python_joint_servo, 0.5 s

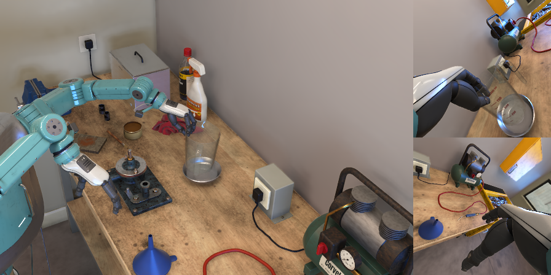R joints 126 8 -82 88 -97 96 -101, 472 25 361, 0 0 -100, 100 0 0, 96, tips 15 -12 123, 21 106 124, 4 106 125. L joints -43 69 63 106 71 -47 10, 439 591 192, 37 7 -93, -91 -17 -37, 0, tips 16 -39 124, 24 -51 125, 5 -54 126. Torso joints 333. Camera 1099 -719 1269, -33 73 -60, 91 42 2
right.servo_j([2.196, 0.148, -1.435, 1.541, -1.700, 1.683, -1.764])
right.gripper.move(0.096)
right.move_thumb(0.015, -0.012, 0.123)
right.move_index(0.021, 0.106, 0.124)
right.move_middle(0.004, 0.106, 0.125)
left.servo_j([-0.751, 1.200, 1.101, 1.853, 1.232, -0.817, 0.176])
left.gripper.move(0.000)
left.move_thumb(0.016, -0.039, 0.124)
left.move_index(0.024, -0.051, 0.125)
left.move_middle(0.005, -0.054, 0.126)
torso.move(0.333)

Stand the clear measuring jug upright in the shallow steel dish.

right.servo_j([2.196, 0.149, -1.435, 1.543, -1.700, 1.683, -1.763])
left.servo_j([-0.752, 1.196, 1.094, 1.852, 1.245, -0.806, 0.158])
left.move_thumb(0.021, -0.062, 0.114)
left.move_index(0.020, -0.037, 0.117)
left.move_middle(0.005, -0.042, 0.120)
